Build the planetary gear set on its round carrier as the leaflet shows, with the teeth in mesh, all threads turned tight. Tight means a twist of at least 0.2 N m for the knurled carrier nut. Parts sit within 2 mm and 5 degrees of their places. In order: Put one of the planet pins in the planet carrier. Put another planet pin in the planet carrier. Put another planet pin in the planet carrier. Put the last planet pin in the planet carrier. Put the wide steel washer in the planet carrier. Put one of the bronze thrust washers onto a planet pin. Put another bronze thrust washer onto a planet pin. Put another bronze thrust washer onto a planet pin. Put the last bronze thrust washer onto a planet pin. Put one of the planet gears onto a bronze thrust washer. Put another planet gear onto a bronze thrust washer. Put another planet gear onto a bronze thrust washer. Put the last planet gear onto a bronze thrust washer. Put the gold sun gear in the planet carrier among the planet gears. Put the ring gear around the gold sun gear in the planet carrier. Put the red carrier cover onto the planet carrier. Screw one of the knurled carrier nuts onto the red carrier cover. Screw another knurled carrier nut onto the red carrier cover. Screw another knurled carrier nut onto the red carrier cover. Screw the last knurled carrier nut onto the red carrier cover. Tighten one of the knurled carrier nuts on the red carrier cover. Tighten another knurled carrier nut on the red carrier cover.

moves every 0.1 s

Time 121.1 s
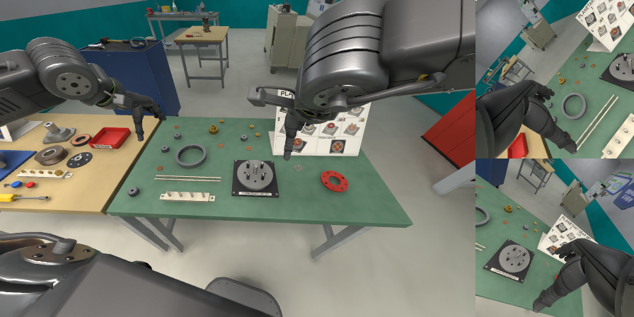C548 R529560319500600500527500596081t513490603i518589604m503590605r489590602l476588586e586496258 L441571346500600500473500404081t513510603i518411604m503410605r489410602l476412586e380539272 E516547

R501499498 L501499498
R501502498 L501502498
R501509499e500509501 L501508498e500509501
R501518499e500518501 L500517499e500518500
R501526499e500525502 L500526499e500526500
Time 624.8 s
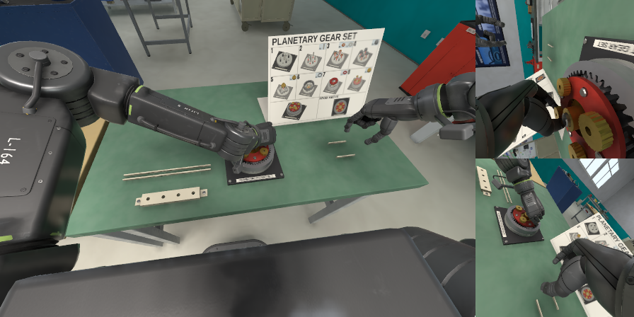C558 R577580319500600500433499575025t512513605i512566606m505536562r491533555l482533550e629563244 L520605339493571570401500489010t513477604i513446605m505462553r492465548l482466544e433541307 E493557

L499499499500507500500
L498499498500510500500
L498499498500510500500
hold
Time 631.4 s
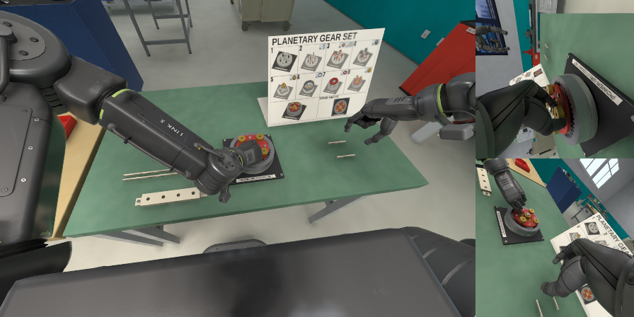C558 R577580319500600500433499575025t512513605i512566606m505536562r491533555l482533550e629563243 L507605322484571569402499478010t513477604i513446605m506463555r492466550l482467545e430533305 E493557

L498499497500516499500
L498499497500512500500m500499498r499499498l500499499
L499499497500506500500
hold
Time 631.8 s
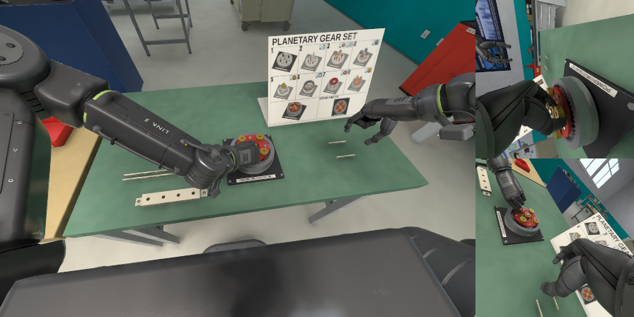C558 R577580319500600500433499575025t512513605i512566606m505536562r491533555l482533550e630563243 L507605322495570571400499493010t514477604i513446605m506462553r491465548l482466544e424534303 E493557

hold
L499499497500506500500
L498499497500512500500
L498499497500516500500
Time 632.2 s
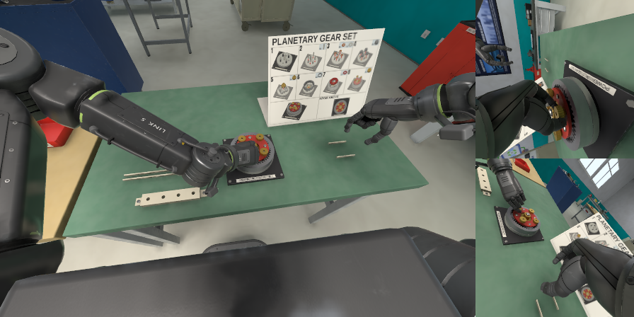C558 R577580319500600500433499575025t512513605i512566606m505536562r491533555l482533550e629563243 L507605322499570571400499499010t514477604i513446605m506462553r491465548l482465543e422534302 E493557

L498499497499516500500
L498499497499512499500
hold
hold
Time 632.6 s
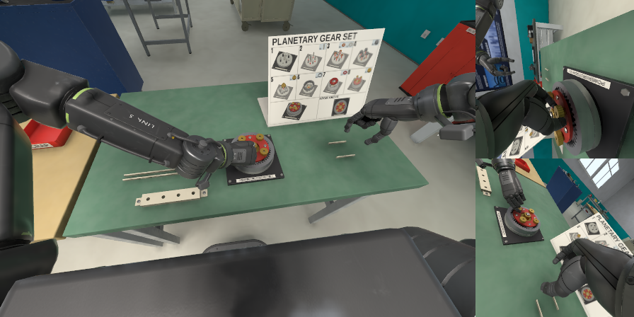C558 R577580319500600500433500575025t512513605i512566606m505536562r491533555l482533550e629563243 L507605322510571570401500514010t514477604i513446605m506462553r491465548l482465543e417533300 E493557

L499499496500501500500
hold
L499499496500501500500
L499499496500506500500
L498499497500511500500
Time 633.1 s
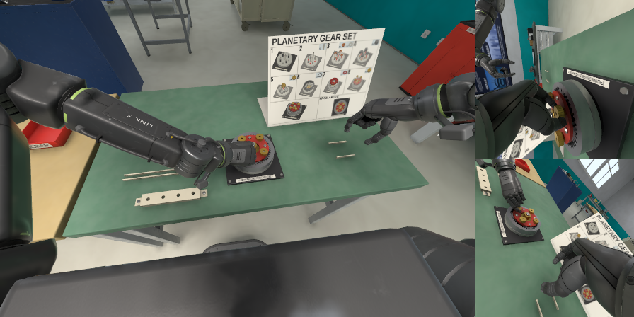C558 R577580319500600500433500575025t512513605i512566606m505536562r491533555l482533550e629563243 L507605322512571570402500517010t514477604i513446605m506462553r491465548l482465543e417533300 E493557

L498499497500510500500
hold
Lt501471487r500499499l500499499
hold
hold
